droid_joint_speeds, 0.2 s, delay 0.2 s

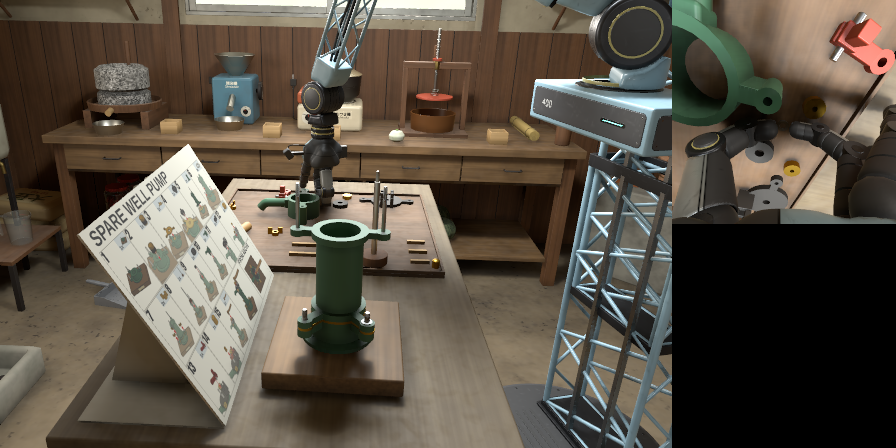R joints 30 58 -8 101 19 23 38, 585 -385 891, 0 0 -100, 1 -100 0, 13, tips 0 -20 158, 30 125 157, 0 17 160, -30 125 157. Torso joints 708. Base. Camera 859 985 1392, -21 -90 -37, -98 21 2

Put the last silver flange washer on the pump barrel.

[0.00, 0.00, 0.00, 0.00, 0.00, 0.00, 0.00, 0.97, 0.000, -0.005, 0.000, 0.000, 0.000, 0.000, 0.000, -0.001, 0.002, 0.000, 0.000, 0.000, 0.000, 0.000, 0.000, 0.00]
